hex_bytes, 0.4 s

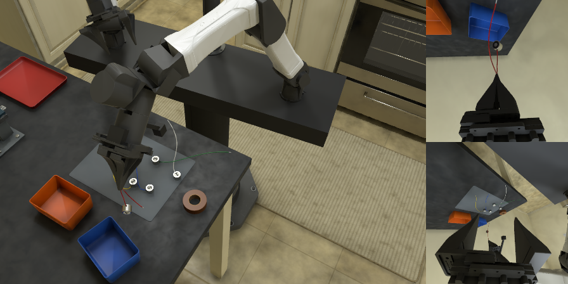R -249 671 849, 32 78 -54, 95 -26 20, 75. L -184 667 410, -31 60 -74, 93 2 -37, 0. Camera 876, 0 79 61, 100 0 0

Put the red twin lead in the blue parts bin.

80080080080080080000060560B95A9E868B982FFF
